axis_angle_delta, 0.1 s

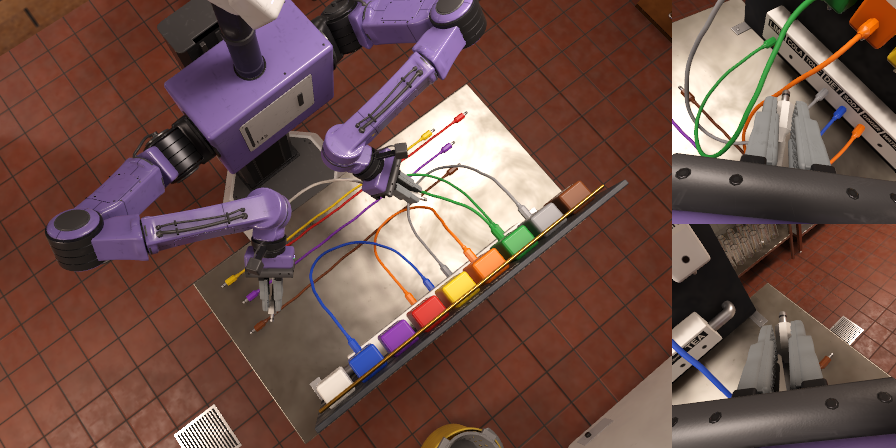R 457 -277 273, 62 -53 -58, -65 -76 1, 15. L 467 107 266, 69 39 -60, 57 -82 12, 15. Base. Camera 594 -211 1345, -17 13 -98, 64 77 -1

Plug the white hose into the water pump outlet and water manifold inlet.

right position: 2.8 0.0 1.8; rotation: 0.03 -0.02 1.00 14.0; gripper: 0.0
left position: 3.1 -6.5 1.5; rotation: -0.21 -0.15 -0.97 14.0; gripper: 0.0
